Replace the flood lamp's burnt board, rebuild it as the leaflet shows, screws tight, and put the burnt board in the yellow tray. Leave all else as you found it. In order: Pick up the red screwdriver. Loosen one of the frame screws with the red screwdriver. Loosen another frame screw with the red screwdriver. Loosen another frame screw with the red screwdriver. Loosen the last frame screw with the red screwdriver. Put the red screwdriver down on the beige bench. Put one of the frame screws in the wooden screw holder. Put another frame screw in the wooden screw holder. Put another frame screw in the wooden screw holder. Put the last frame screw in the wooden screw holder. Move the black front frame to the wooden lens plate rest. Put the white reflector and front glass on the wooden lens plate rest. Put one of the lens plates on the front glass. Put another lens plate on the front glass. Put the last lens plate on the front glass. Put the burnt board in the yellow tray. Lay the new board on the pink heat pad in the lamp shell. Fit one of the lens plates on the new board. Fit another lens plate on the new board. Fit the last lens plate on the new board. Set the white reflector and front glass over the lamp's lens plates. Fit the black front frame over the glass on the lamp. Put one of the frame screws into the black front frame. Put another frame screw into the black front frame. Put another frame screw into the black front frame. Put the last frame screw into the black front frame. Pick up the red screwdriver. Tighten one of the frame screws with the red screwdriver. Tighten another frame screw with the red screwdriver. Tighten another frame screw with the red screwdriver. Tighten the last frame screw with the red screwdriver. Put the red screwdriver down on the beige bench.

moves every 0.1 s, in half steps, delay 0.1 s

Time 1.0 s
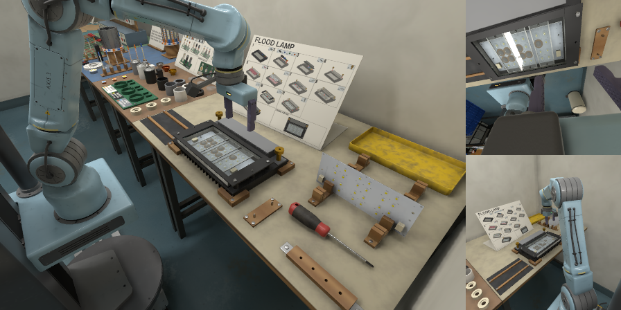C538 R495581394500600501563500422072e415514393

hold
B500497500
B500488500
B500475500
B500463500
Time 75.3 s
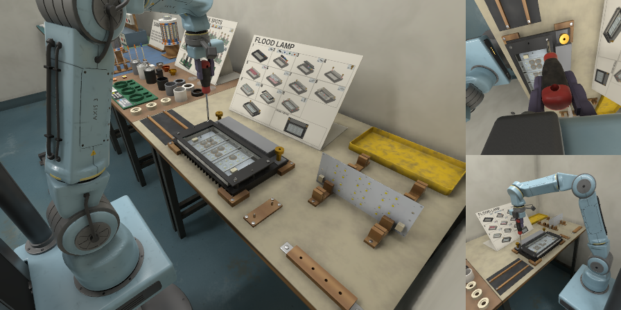C538 R472571438500600500582500558031e440512364

R488500510500598500500
R490502511500596500500
R493500514500596500500
R496500518500598500500
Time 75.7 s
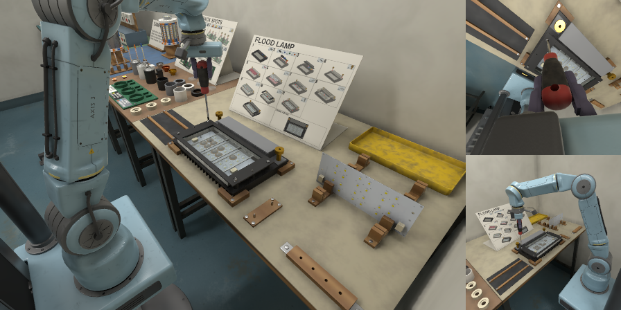C538 R470571440500600500599500487031e438512366

R498500516500600500500
R501500515500600500500
R505500517500602500500
R507500515500600500500
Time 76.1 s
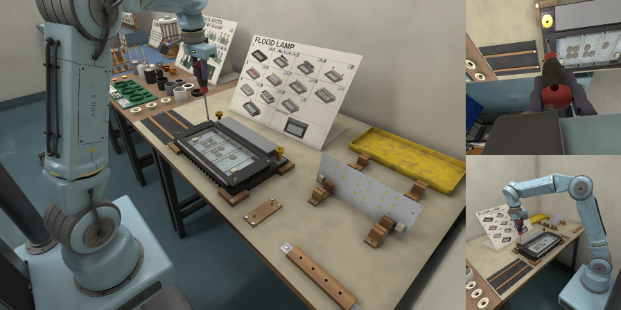C538 R469571444500600500563500423031e437513369

R510500512501602498500
R513500511501604498500e504506512
R516500510502606501500
R518500504502606501500
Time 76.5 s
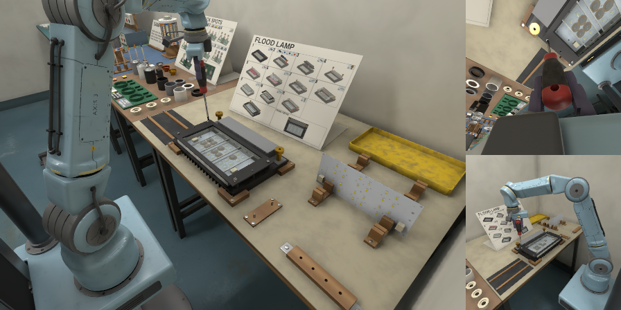C538 R471571447501600500491500400031e437515373

R516498502500604500500
R516498497500606500500
R517502495501606498500
R514506490501606498500
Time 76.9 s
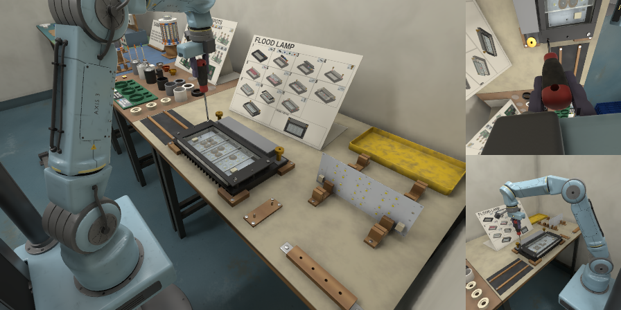C538 R475571447500600500422500438031e437516376

R512510490502600501500
R507508494502542501500
R496506505500454500500
R488504510498406499500
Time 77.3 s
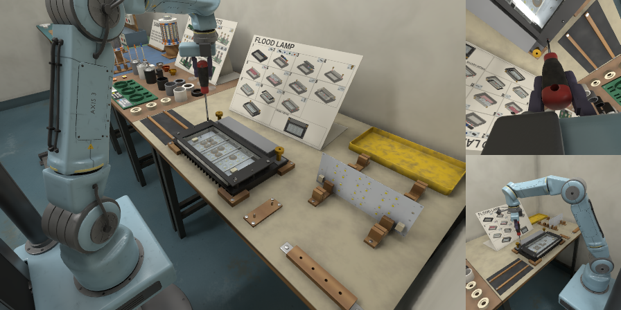C538 R477572446500600500400500494031e435516376

R484504509498394499500
R483504505500392500500
R485504501500392500500
R484504498498392499500
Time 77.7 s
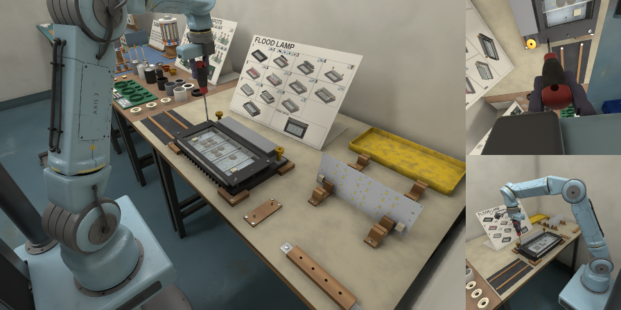C538 R474572447500600501430500428031e437516375

R484504496498392499500
R486504493498392499500
R489504490498392499500
R492504486500396500500
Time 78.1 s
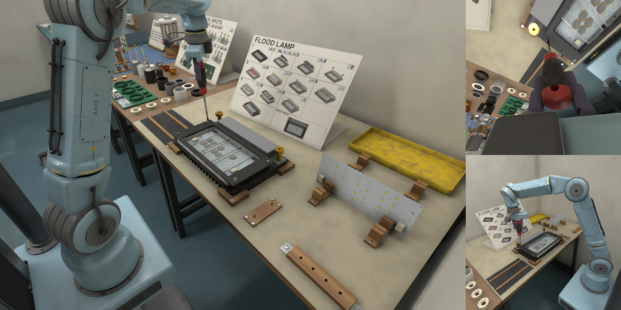C538 R470572446500600500504500400031e437515373

R495504485500396500500
R497504484499396497500
R499504485499396497500
R504504484501400498500
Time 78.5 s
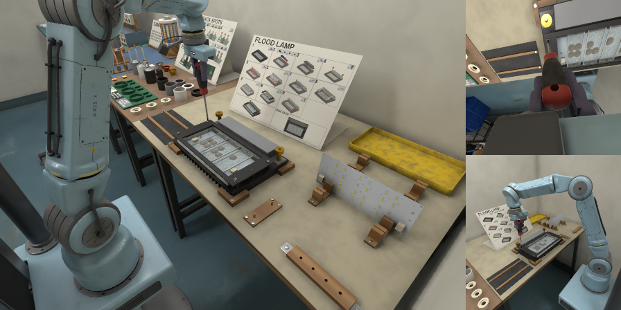C538 R469572443499600500573500432031e438513369

R506504485501400498500
R509504486501398498500
R511504487501400498500
R514504490501402498500
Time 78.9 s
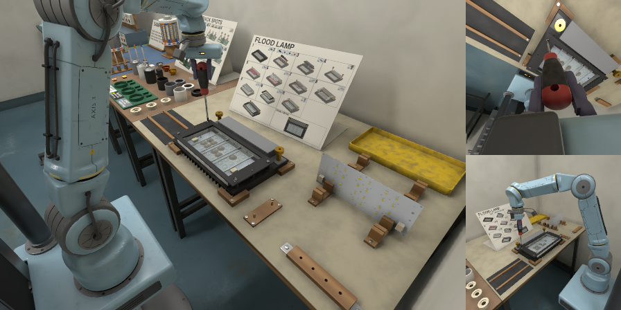C538 R470572440499600500600501500031e439513365

R515504493501402498500
R517504495501400498500
R518504498501400498500
R518504502501400498500
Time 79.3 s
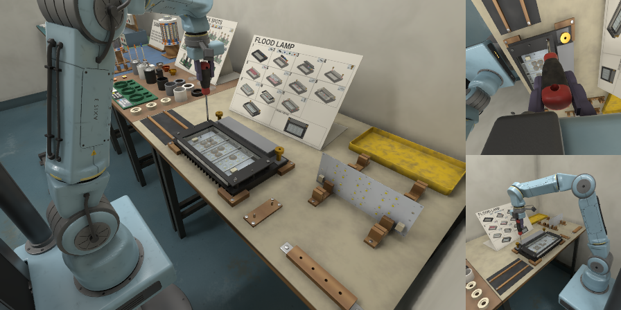C538 R473572438500600500575500567031e442513364

R518504504501400498500
R517504506503396499500
R514504507503416499500
R507504505500458500500
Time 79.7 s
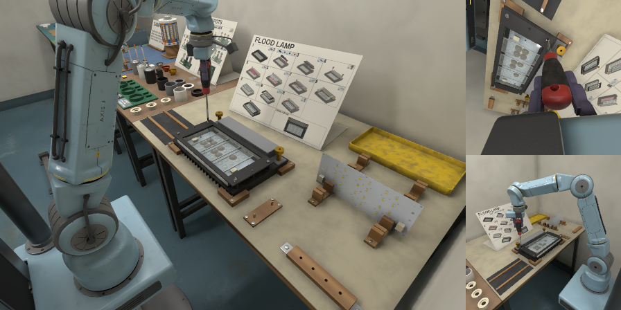C538 R476572438500600500508500600031e446514364

hold
hold
R495500496501542498500
R489494494501584498500
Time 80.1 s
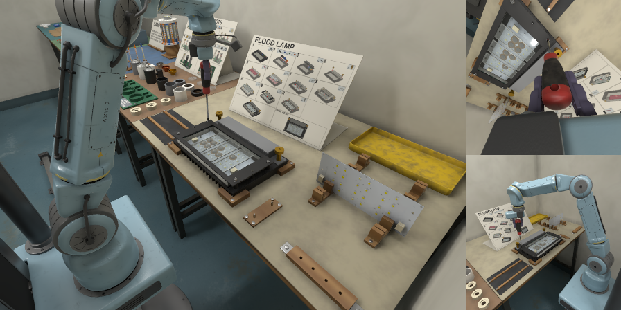C538 R477572439500600500490500599031e447514364

R485492494501598498500
R484494498501596498500
R483498500501596498500
R484500503500596500500
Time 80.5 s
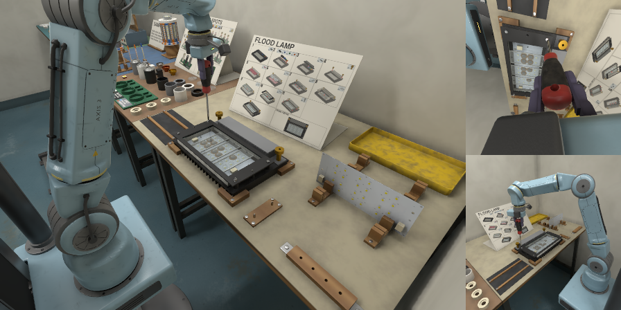C538 R474571438500600500555500583031e442513363

R485498505500598500500
R486498508500596500500
R488500510500598500500
R491500514500598500500
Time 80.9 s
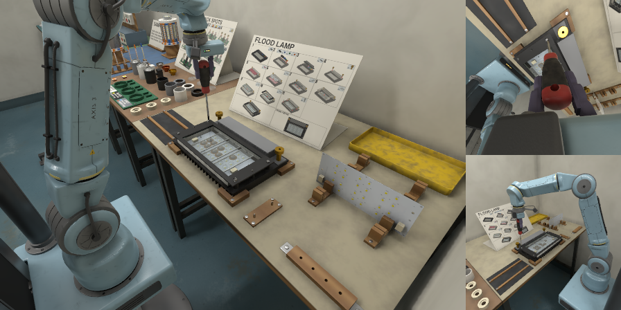C538 R471571439500600500597500524031e439512364

R493500514500596500500
R494500515500596500500
R498500516500598500500
R502500518500600500500
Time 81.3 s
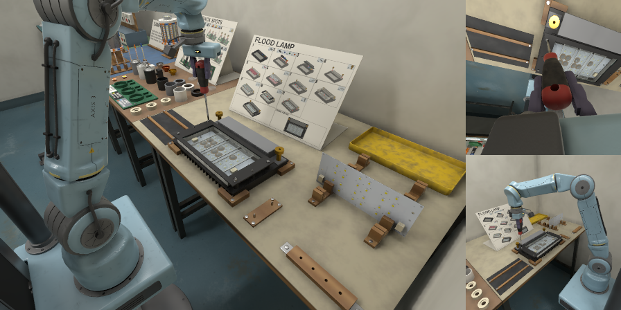C538 R469571442500600500588500452031e438513367

R505500517500600500500
R507500515501600498500
R510500512501602498500
R512500509502604501500
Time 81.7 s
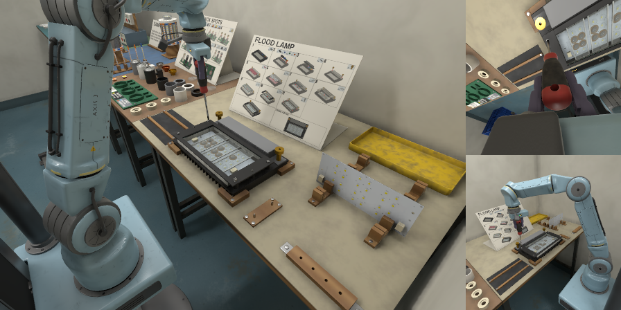C538 R470571446500600500530500405031e437514372

R514500507502604501500e504506512
R517500506500606500500e504506512
R518500502500604500500
R516500497501606498500
